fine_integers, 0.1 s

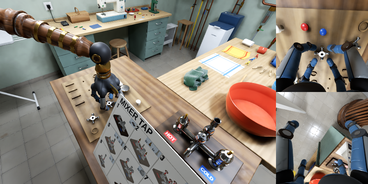R 558 -415 323, 0 0 -100, 0 100 0, 195, tips 0 -110 179, 109 0 179, 0 109 179, -109 0 179. L 502 501 33, 0 0 -100, -52 -86 0, 57, tips 0 38 179, 38 0 179, -1 -38 179, -38 0 179. Base. Camera 439 43 569, 32 62 -71, 91 -41 4
55764,-41519,32285,3,-31393,34,19540,0,-10959,17893,10939,2,17899,0,10940,17898,-10940,2,17898,50248,50127,3282,30221,-8425,-55,5707,0,3818,17858,3850,-14,17900,-52,-3849,17881,-3840,36,17912,0,0,0

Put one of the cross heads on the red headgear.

55731,-41509,32306,1,-31395,16,19540,0,-10955,17894,10935,2,17900,0,10935,17900,-10935,2,17900,50275,50178,2663,30265,-8553,34,5746,0,3828,17858,3868,-14,17918,-52,-3884,17893,-3865,37,17918,-3,9,2
